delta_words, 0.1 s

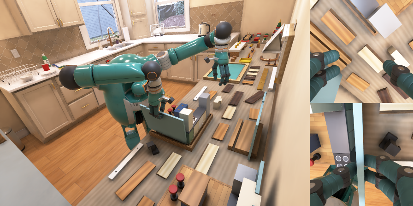R -32 421 610, 3 97 22, -57 20 -80, 2, tips 0 -12 145, 12 8 145, -12 7 146. L 284 359 769, -1 100 0, -15 -1 99, 58, tips 0 38 145, 12 -37 146, -12 -37 146. Base. Camera 639, -7 51 86, 99 13 0

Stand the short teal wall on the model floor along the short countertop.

R left 1 down 4 tipnear 1 cw 1 close 2t500520489i500486494m500487494 L right 0 open 1i500500500m500500500 B500500500
